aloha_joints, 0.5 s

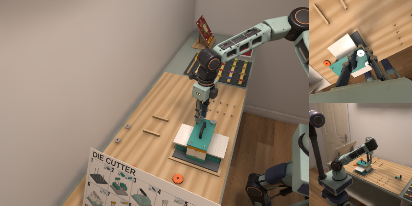R joints 60 59 83 111 -62 74 -118, 477 -27 970, 0 1 -100, -28 -96 -1, 34. Torso joints 376. Base. Camera 338 681 1657, 35 -67 -65, -90 -43 -4
[1.041, 1.034, 1.457, 1.938, -1.089, 1.286, -2.058, 0.25, 0.376, 0.000, 0.000, 0.000]

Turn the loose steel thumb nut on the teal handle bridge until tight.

[1.041, 1.034, 1.457, 1.938, -1.088, 1.286, -2.060, 0.00, 0.376, 0.000, 0.000, 0.000]
